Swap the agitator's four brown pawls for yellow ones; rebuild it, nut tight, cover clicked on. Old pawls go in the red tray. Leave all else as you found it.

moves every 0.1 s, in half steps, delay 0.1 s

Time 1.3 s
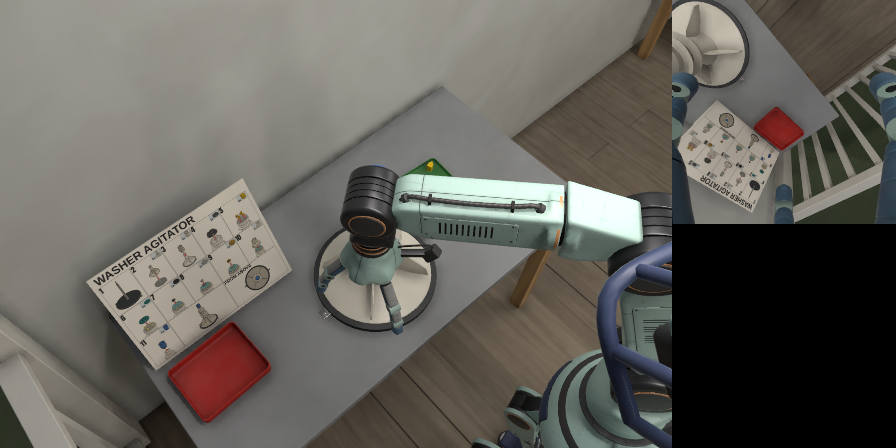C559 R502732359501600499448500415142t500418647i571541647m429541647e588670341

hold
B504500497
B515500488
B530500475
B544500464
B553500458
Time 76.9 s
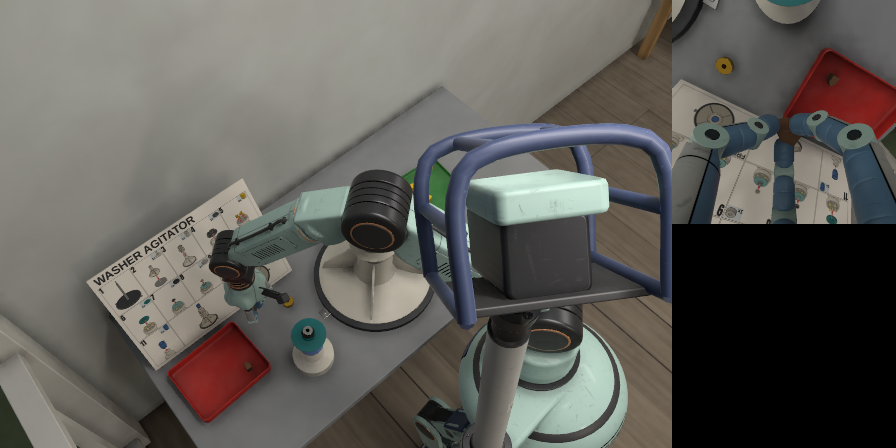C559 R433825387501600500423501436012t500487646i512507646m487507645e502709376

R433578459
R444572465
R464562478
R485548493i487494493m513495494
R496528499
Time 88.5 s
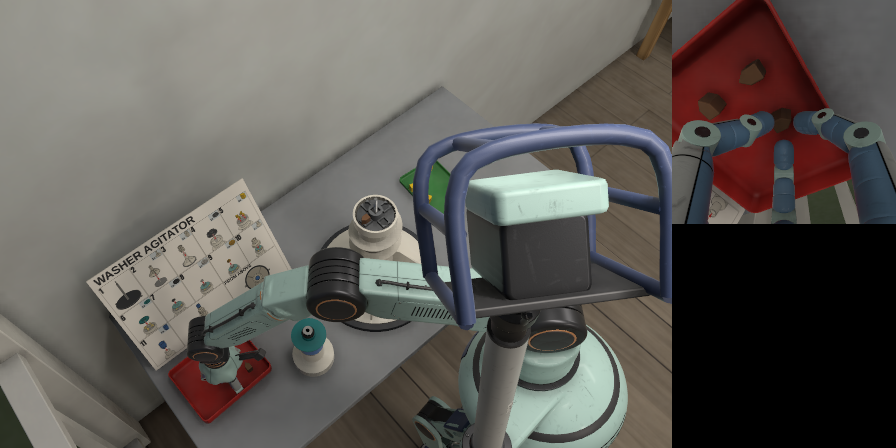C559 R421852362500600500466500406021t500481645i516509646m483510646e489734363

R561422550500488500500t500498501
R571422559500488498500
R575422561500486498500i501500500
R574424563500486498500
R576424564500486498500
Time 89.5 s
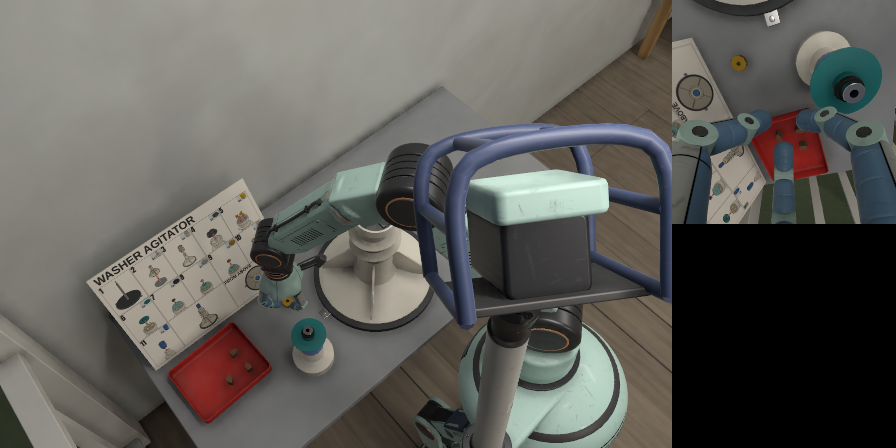C559 R460809394499600500492500400025t500479646i518510646m482510646e523687379

R575424561500486498500
R574422563500486498500
R574426563500486498500
R576428564501486496500
R580434565501486496500
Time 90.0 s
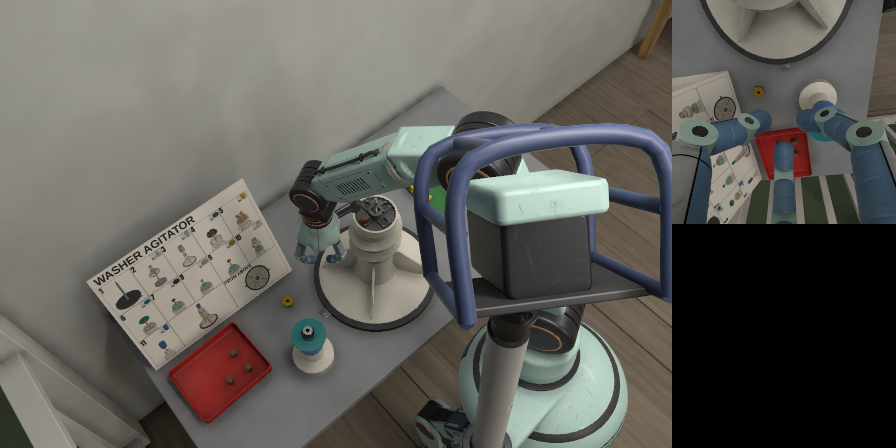C559 R481789411499600500505500400025t500479646i518510646m482510646e545674380

R582442567500486498500
R575460561500486498500
R562480552500488498500
R541504536
R524526522502498498500
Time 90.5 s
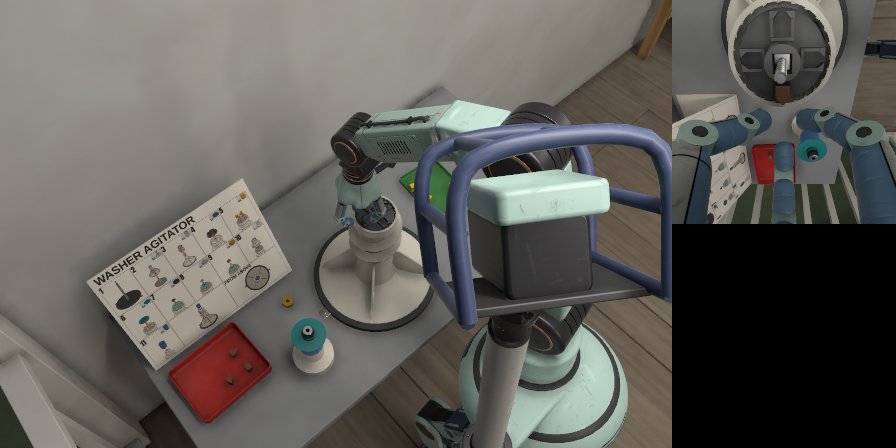C559 R499780425499600499516499401025t500479646i518510646m482510646e557670379

R512538511
R503536505i499500500
R502522502t500504499i495498498m505498498
R502510500t500504500i496498500m503498500
Rm503498501
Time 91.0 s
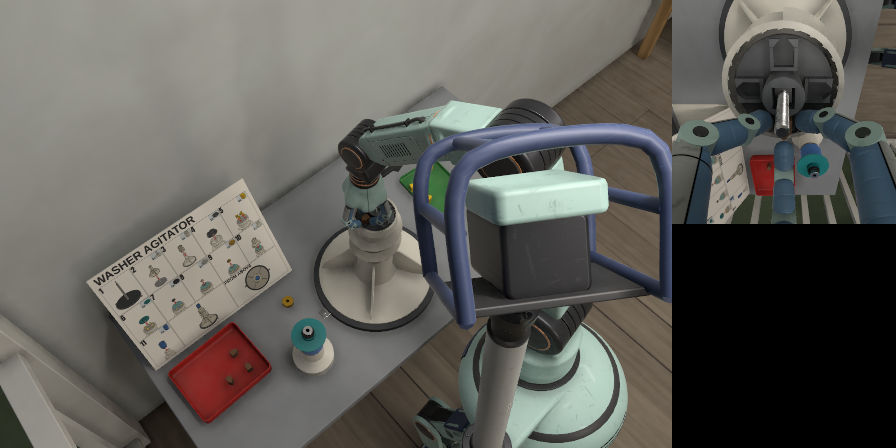C559 R501788427500600500516500401019t500482646i515509646m485509645e554671382

Rt500503501i498499501m502499501
R498500500t500501500i499500500m501500500
Rt500504498i495497497m505497497
Rt500507496i491494495m509495495
hold
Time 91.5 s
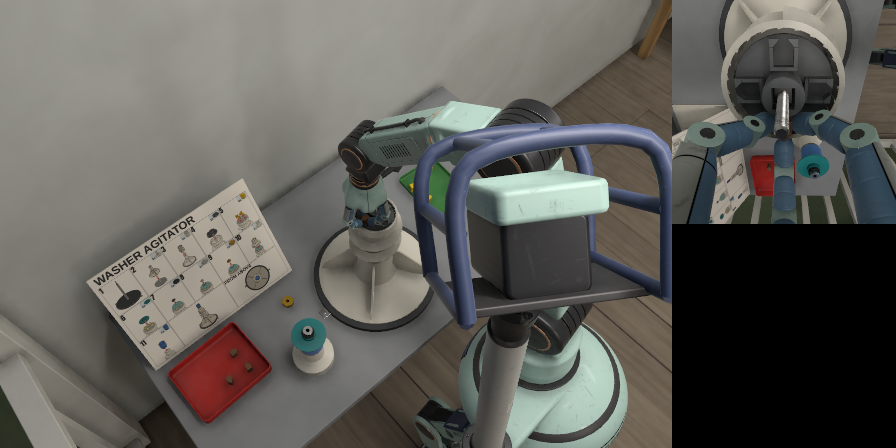C559 R501788427500600500516500401014t500485646i513508646m487508646e554671382

hold
R500478500t500506497i492495496m507495496
R497458497
R471464481t500507497i491495496m508495496
R442480465
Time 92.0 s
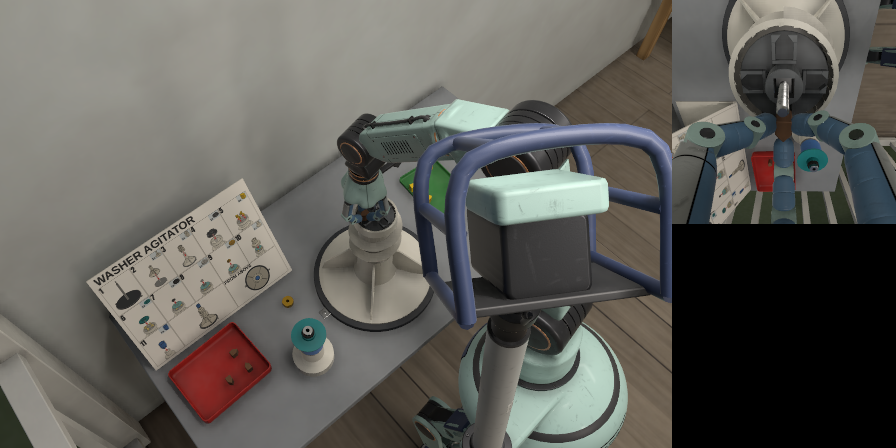C559 R498781425499600500516500401013t500485645i512508645m487507645e556670379

R418504453i491494495
R406524445m509495496
R406536443t500509496i490493494m510494495
R410544443i489493494m511494494
R410554443
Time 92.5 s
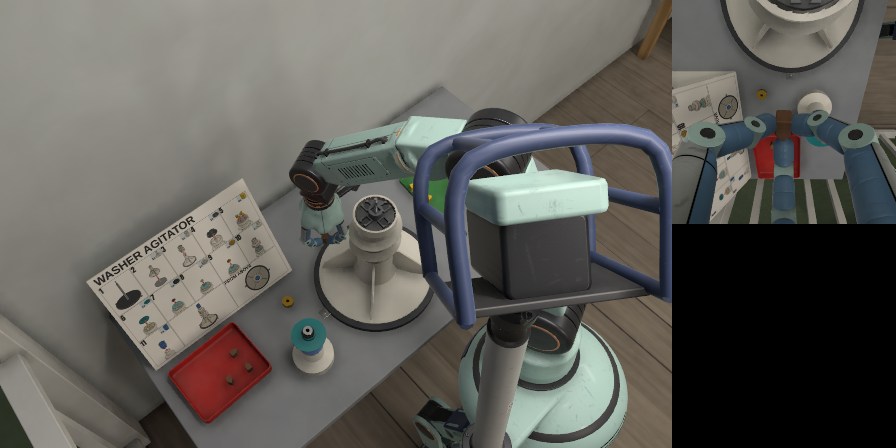C559 R474788410501600501516500401013t500485646i512507645m488507645e540676381

R413560446
R417564447
R419568448
R418568445
R417566447
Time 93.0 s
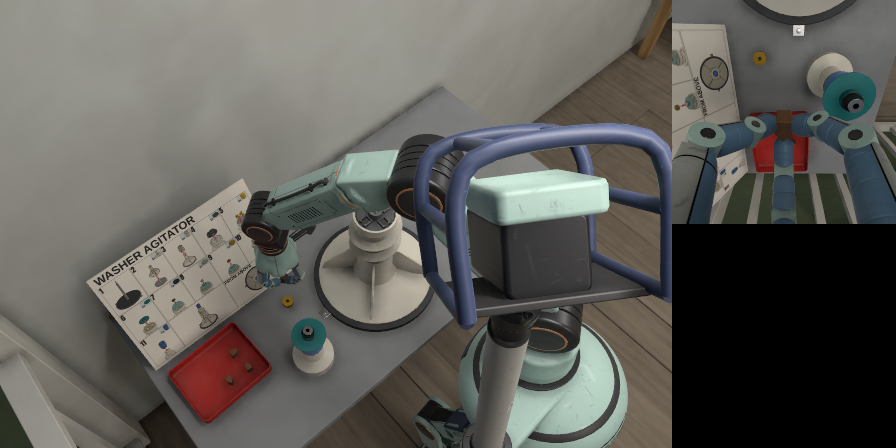C559 R451805396501600501516500401012t500485646i512507645m488507645e519690379

R417568447
R419568448
R417570447
R419568448
R419568448
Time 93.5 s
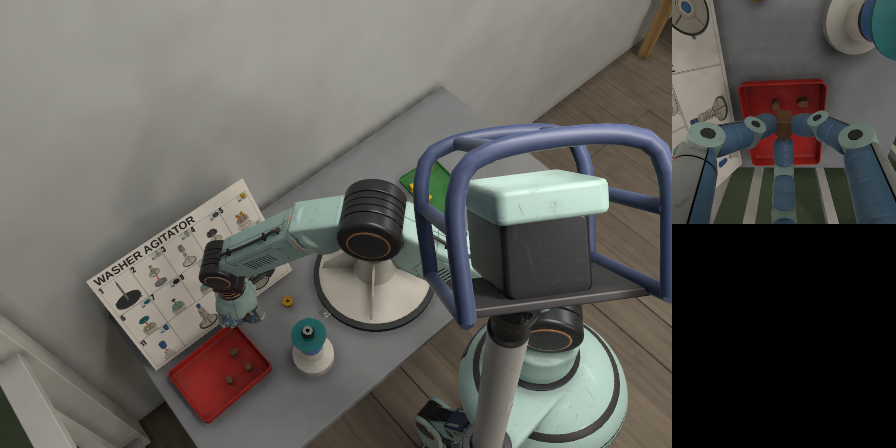C559 R426826379501600501516500401012t500485646i512507645m488507645e500711373

R419568448i490492494
R428564456
R441558462
R460552477
R482546490
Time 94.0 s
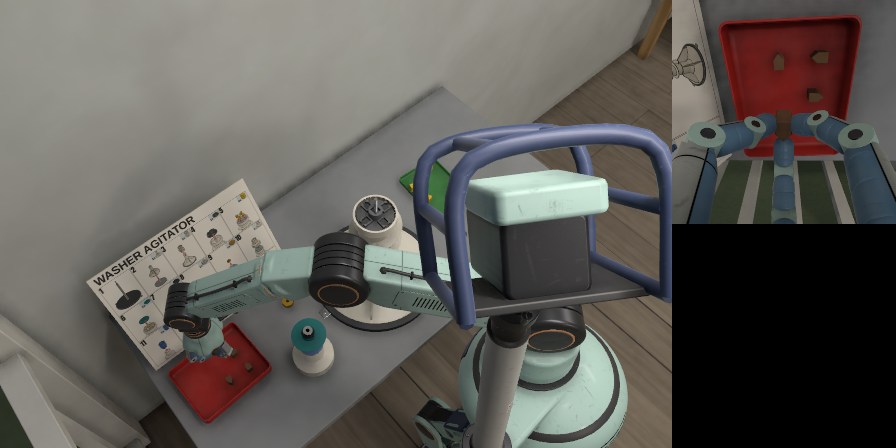C559 R412840370501600501516500401012t500485646i512507645m488507645e489737366

R494528499
hold
hold
hold
R500522500
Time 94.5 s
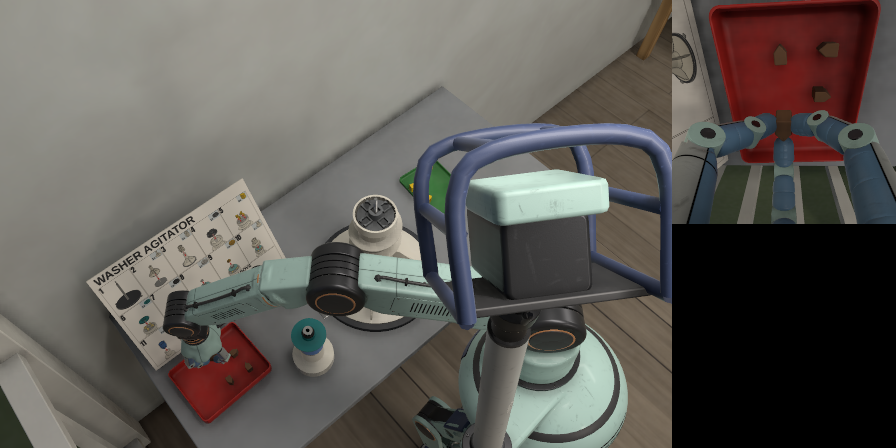C559 R411844369500600501516500401012t500485646i512507645m488507645e488740366

R500544498m509494495
R500552498
R500548500498500502500
R500540500
R498530500
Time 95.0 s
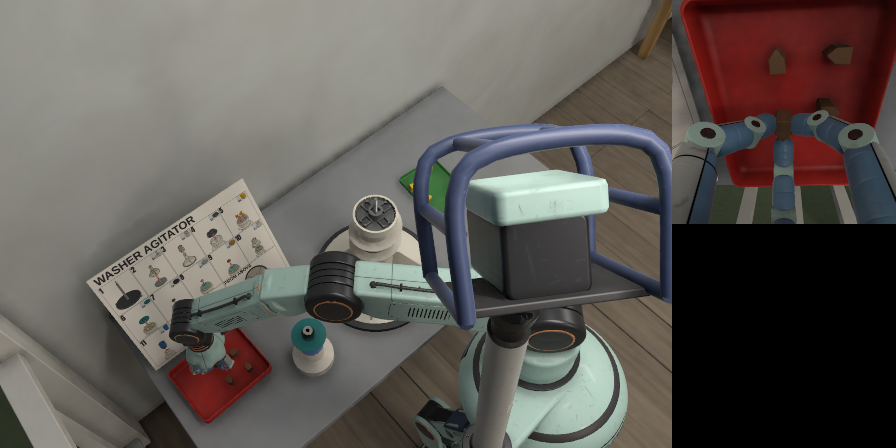C559 R411857369500600499516499401012t500485646i512507645m488507645e487749366

R500526500
R500522500t500507496i492494495m507496496
R500516500t500502499i497498499m502499499
R500508500t500499500i501501500m499501500
Rt500497500i503502500m497502500
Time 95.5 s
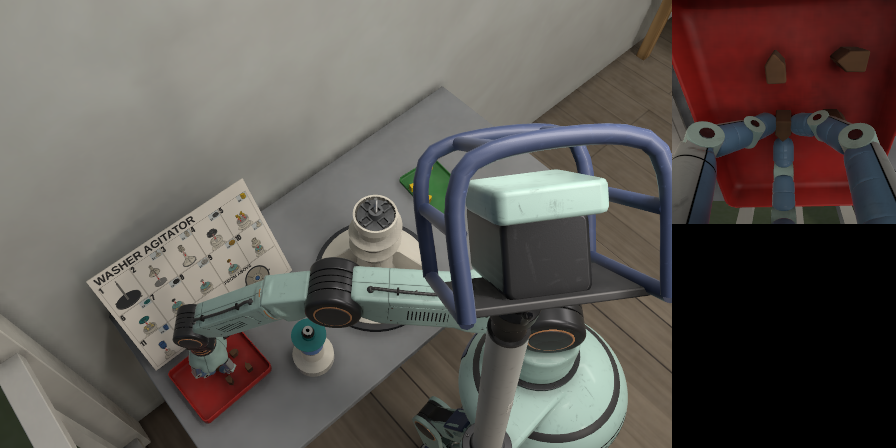C559 R411861369500600499516499401015t500484646i513508646m487507646e486754366

Rt500497500
hold
Ri502501500m498501500
R500496500t500499501i502501501m498501501
R500478500t500498501i502501501m498502501
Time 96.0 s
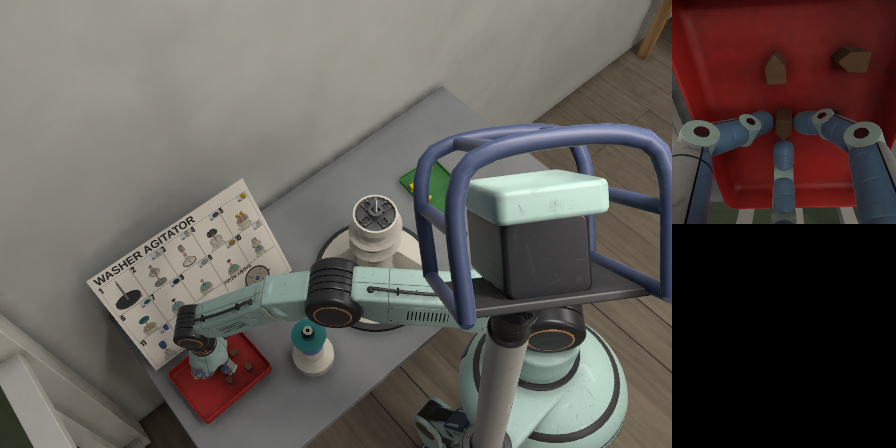C559 R411861369500600499516500401021t500481646i516510646m484509645e486754366

R504454501i502501501
R519430506500502500500
R540418515500506498500m499500500
R566420525500512498500
R587428531498516500500m499500500
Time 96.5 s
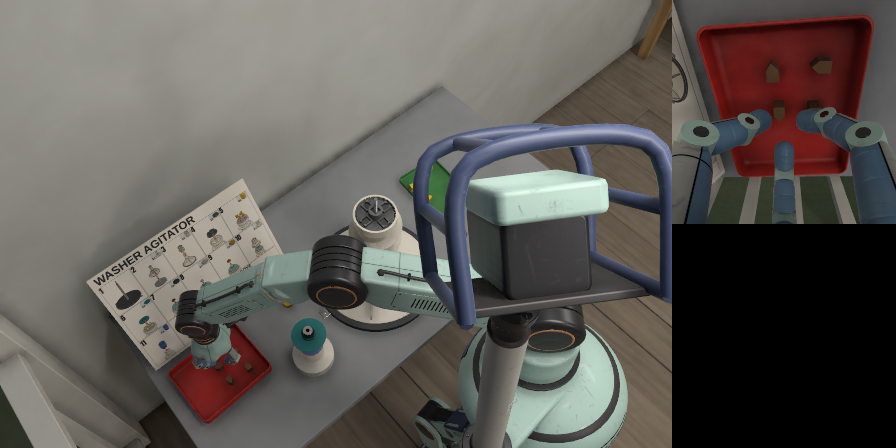C559 R419843372499600500511500401025t500479647i518510647m482510646e491729369

R595432533498516500500
R597432535498516498500
R599432536498518498500
R599432536498518498500
R599432536498516498500
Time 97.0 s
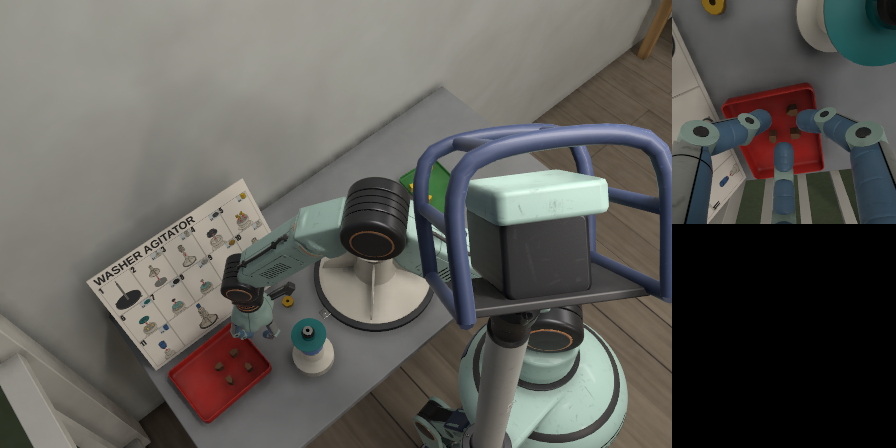C559 R445824381498600499495499400025t500479647i518510647m482510646e509699375

R597434535499516496500
R595434535499518496500
R595434535498518498500
R595434535498516498500
R597434535498516498500
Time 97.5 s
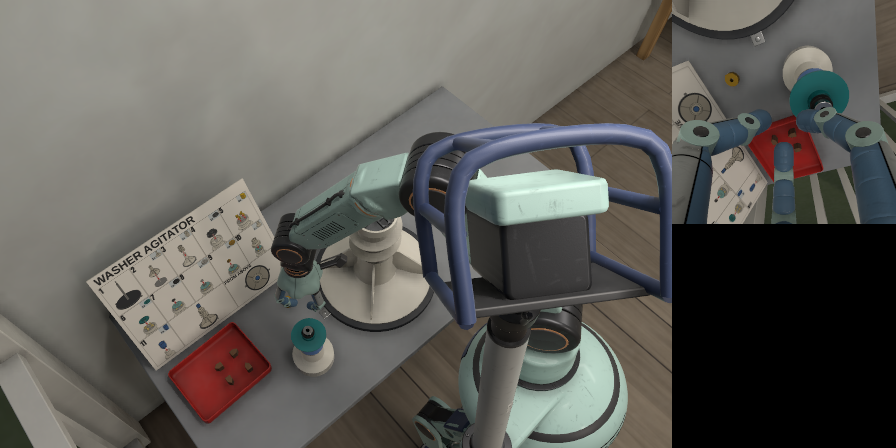C559 R472805391498600498480497402025t500479647i518510647m482510646e532680378

R597432535498518498500
R597432535498518498500
R597432535498516498500
R597434535499516496500
R596438539499518496500
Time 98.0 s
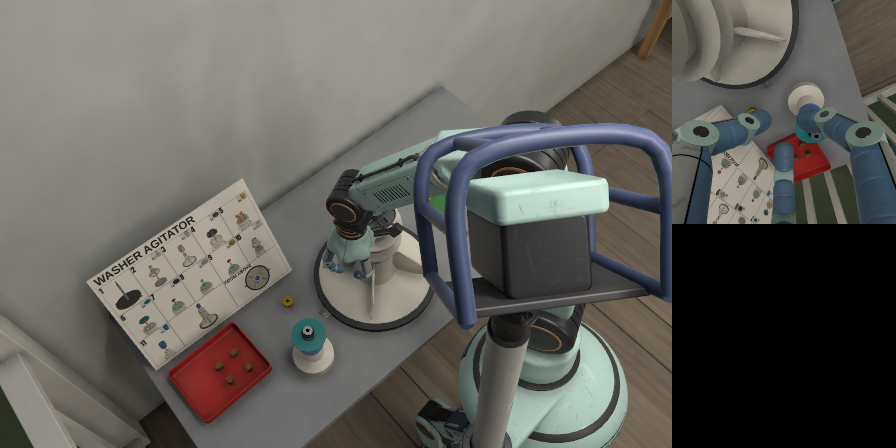C559 R498787400498600497464496407025t500479647i518510647m482510646e560668373

R595444543497520497500
R596456556497520497500
R594474568499522496500
R584500582499524496500
R572524591499524496500
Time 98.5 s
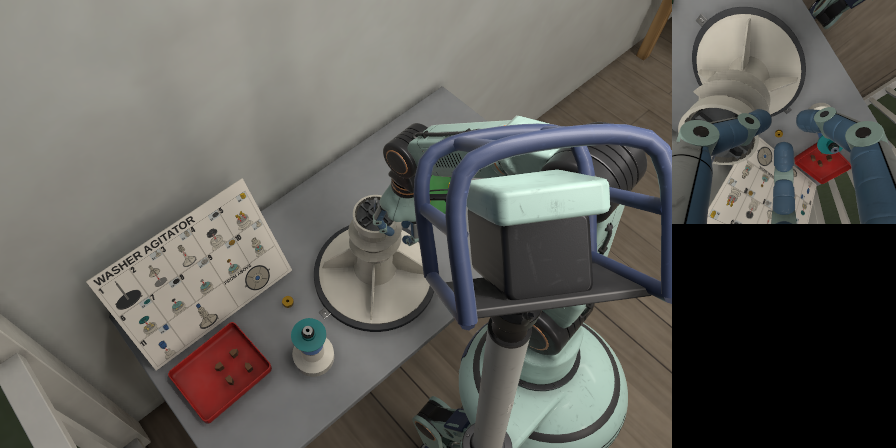C559 R525778419497600494444493417025t500479647i518510647m482510646e573665366

R553548595499522496500
R540566597499520496500
R529576592501518496500
R521582591500518498500
R518584588500518498500
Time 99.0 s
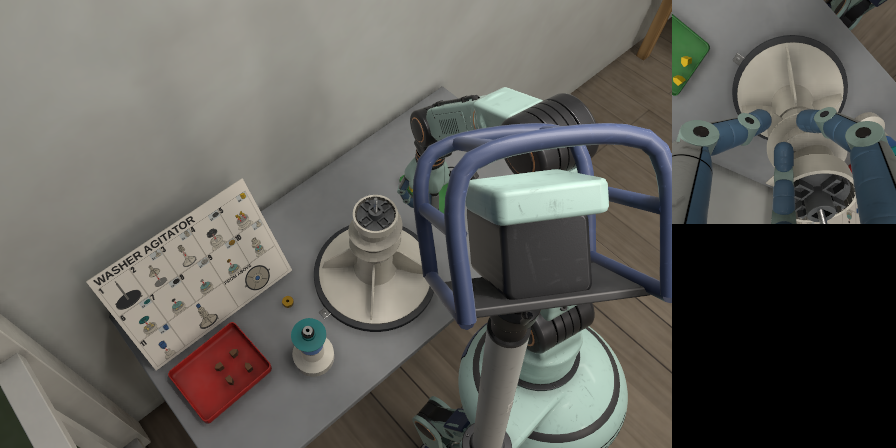C559 R534795441498600492431493428025t500479647i518510647m482510646e561671388

R517586590500518498500
R517586590502516498500
R517584590502516498500
R519586590500518500500
R519586590500518500500
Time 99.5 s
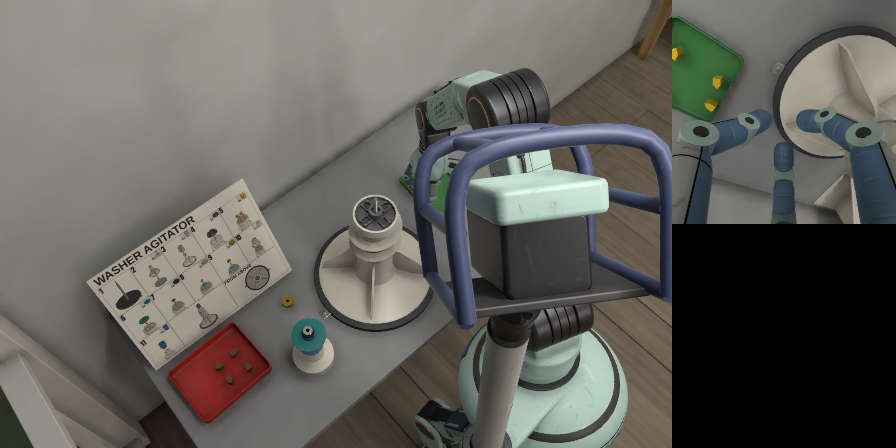C559 R540821468497600491420493441025t500479647i518510647m482510646e556689416

R517584590500516498500
R516584585500516498500
R515580573502516498500
R512572556502514500500
R506562536
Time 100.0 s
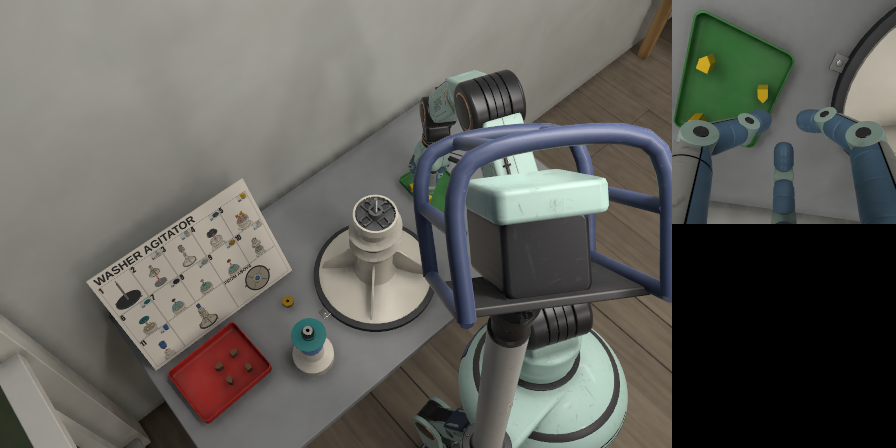C559 R544840485497600491413493452025t500479647i518510647m482510646e556710435

R504558521
R502550511
R501544506
R500526502
hold
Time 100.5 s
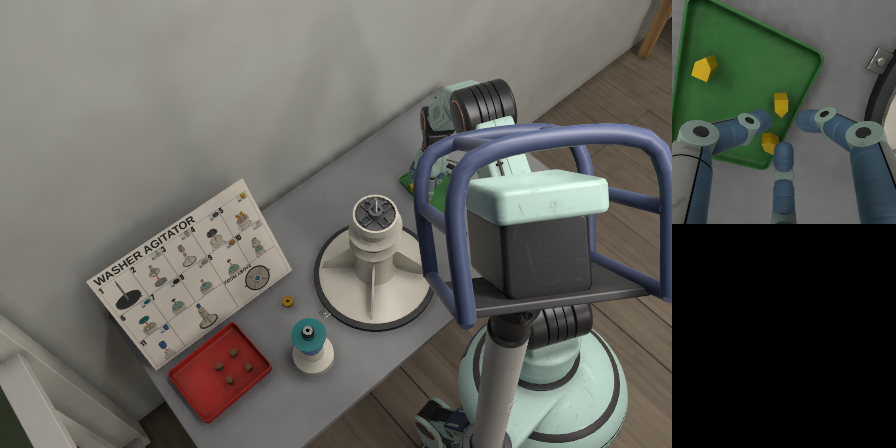C559 R545852488497600491412493453025t500479647i518510647m482510646e555720441

hold
hold
R500514498507502497500
R500526498511502494500
R500528498511500496500
R500524498
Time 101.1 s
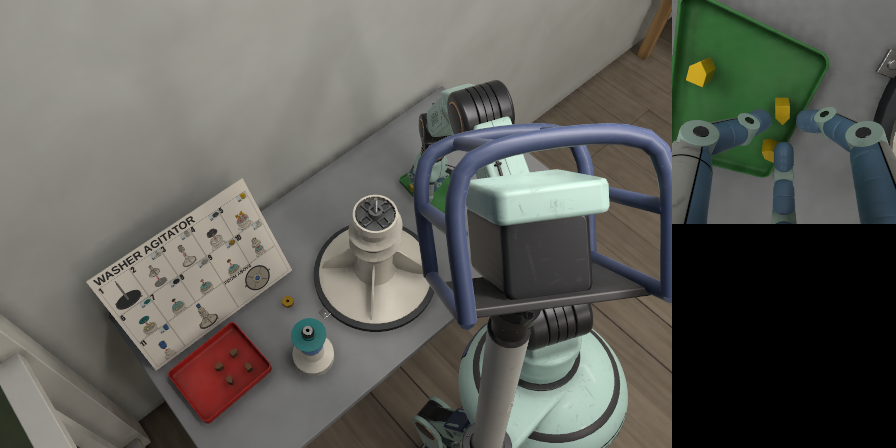C559 R545856488500600498412498453025t500479647i518510647m482510646e554721441

R500522498502502498500
R500518500t500501500i499499500
R500510500t500505498i495497498m505498498
R500506500t500505500i496497500m504498500
Rt500505500i496498500
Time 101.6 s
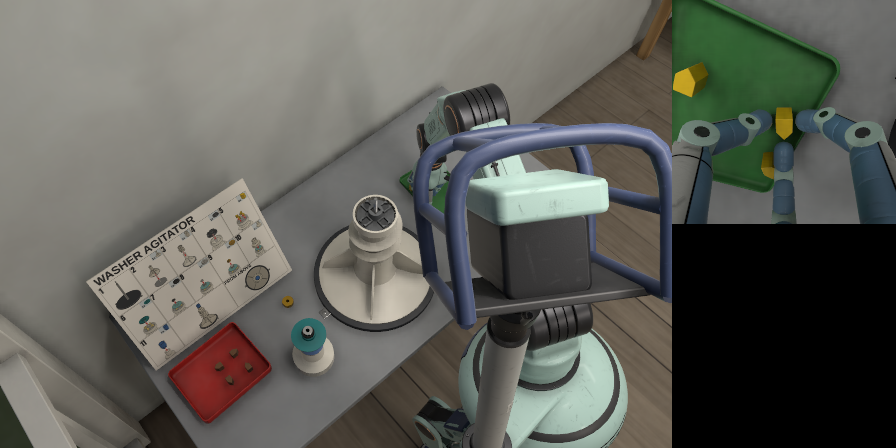C559 R545860488500600499411500454020t500482646i515509646m484509646e553724442

Rt500503501i498499501m502499501
Rt500501500i499499500m499500500
Rt500504498i494496497m505497498
Rt500508496i489493494m509494495
Rt500510495i487492492m512493493
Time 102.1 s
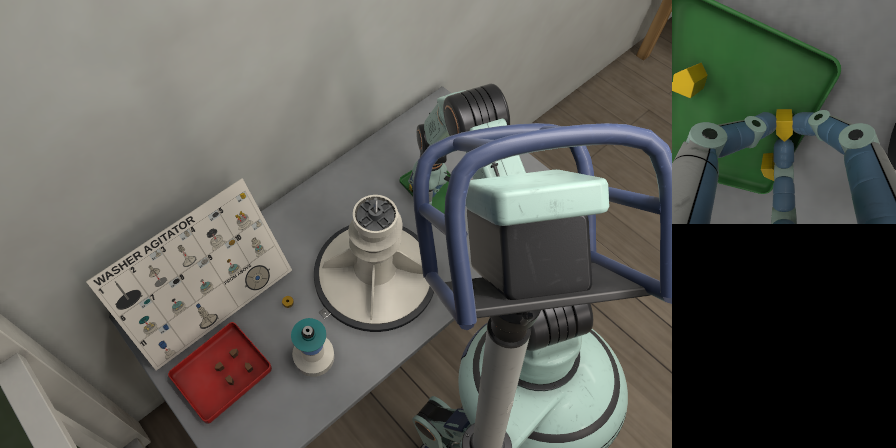C559 R545861488500600499411500454014t500485646i513508646m487507646e553724442

hold
Rt500506497i493494495m506498497
hold
Ri493494496m505498498
R500496500
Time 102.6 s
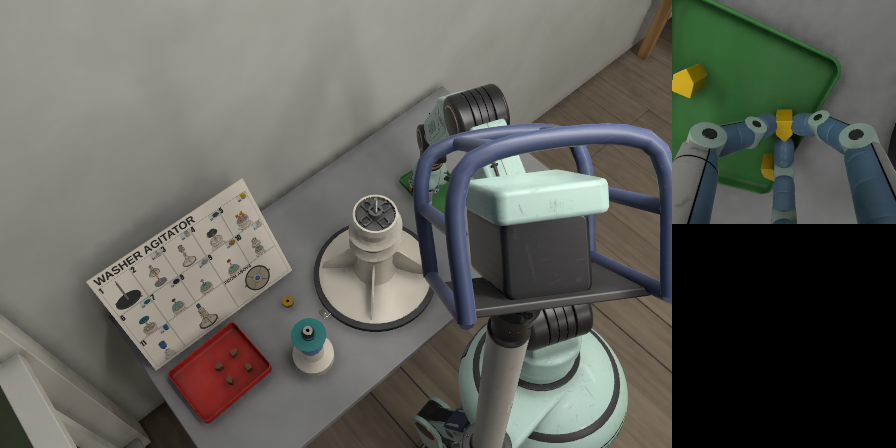C559 R545861488500600499411500454013t500485646i513508646m488507645e553724442

R500478500
R499456496
R491432486500502500500
R483414474500506500500
R477402466500508500500
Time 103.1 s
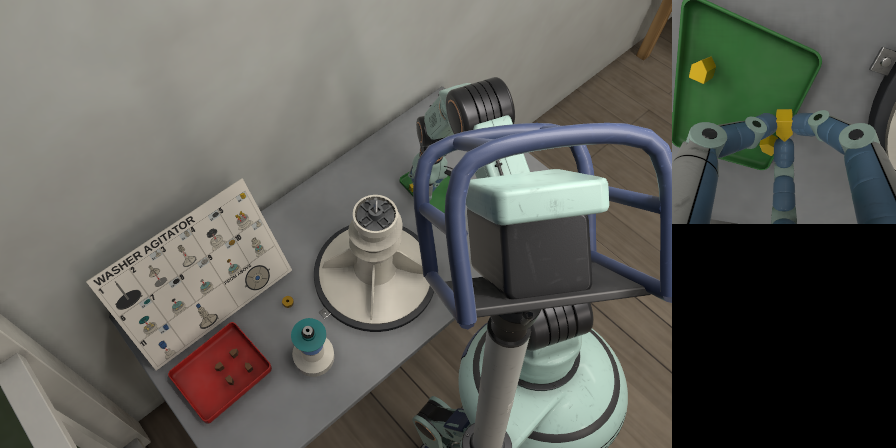C559 R543846485500600499410500456013t500486646i513508646m488507645e553712435

R474398460500508500500t500507496i490492494m507496496
R473396457498508500500t500509495i489491493m509495495
R471396457498510500500
R471396457498510500500
R473396457498510500500
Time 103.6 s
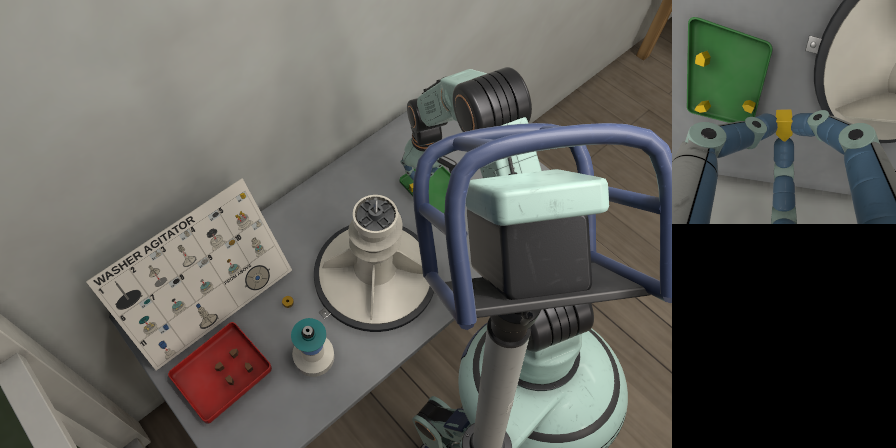C559 R535817474500600500407500463012t500486645i512507646m488507645e553690417

R473396457498510500500
R473394457498508500500
R470394459498508500500
R469396456498510500500
R460406450498510502500
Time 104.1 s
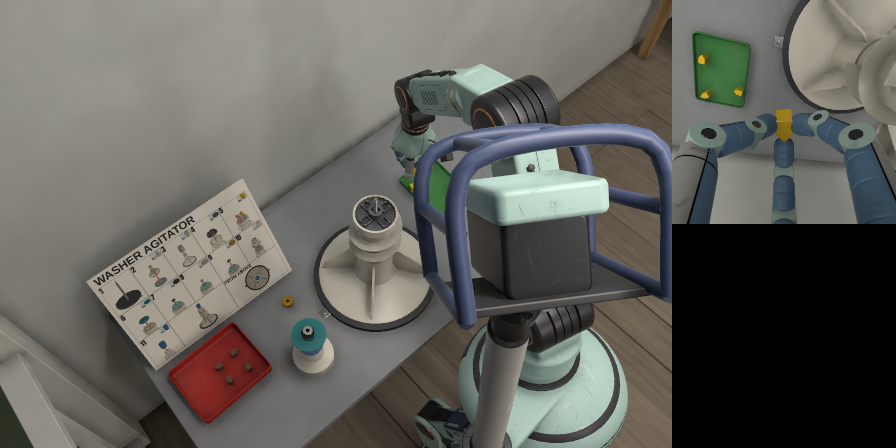C559 R527788462500600500404500472012t500486645i513507646m488507645e557676396

R449418442498510502500
R434442435498510500500
R421464430498510500500
R420480433498510500500
R431492442500508502500
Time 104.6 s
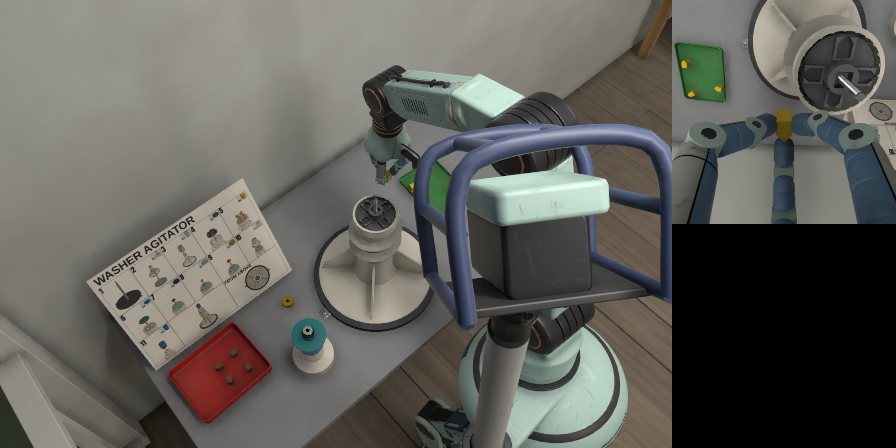C559 R507774442501600500402501482012t500486645i513507646m488507645e558671384

R451510461
R474522480498502502500
R490518492t500507496i491491494m506497497
Rt500506497i493492495m504499498
R500502500
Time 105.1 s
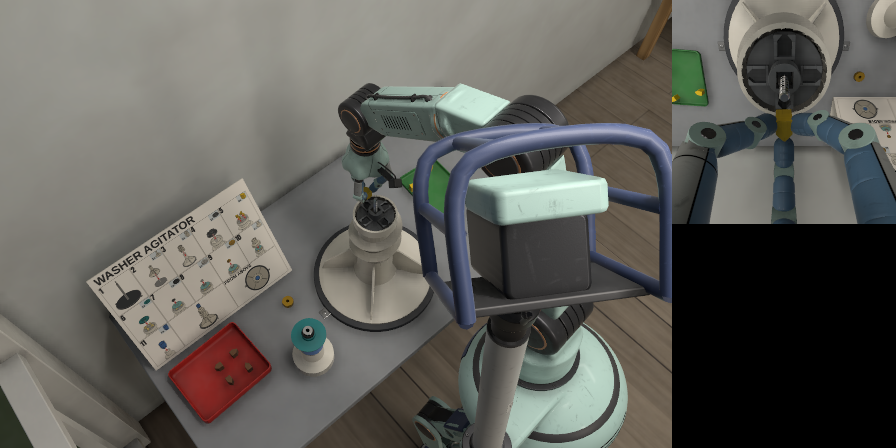C559 R502777438500600499401500483013t500485645i513507646m488507645e555671384

Ri492493495
hold
hold
R500502500500502502500
R500506500499502506500m503498499
R502510500498502508500
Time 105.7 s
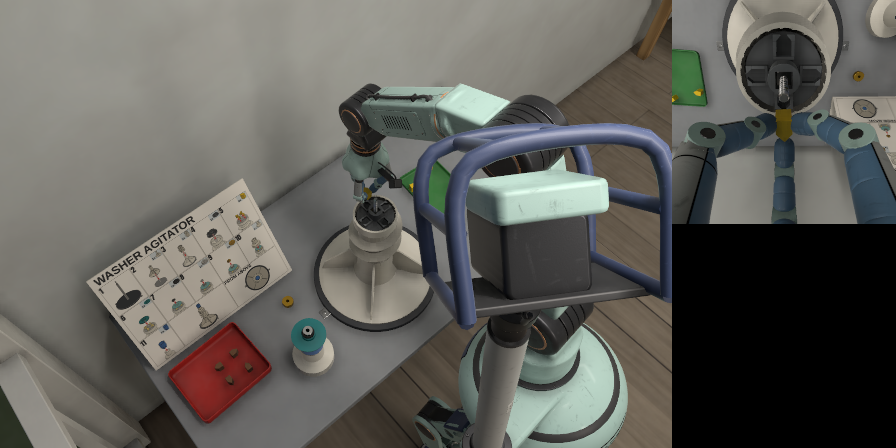C559 R501778438498600499401498484013t500485645i513507646m488507645e555671384

R502510500498502508500
R502512500498502508500
R502512500498504508500
R502510500498502508500
R502510500498502508500
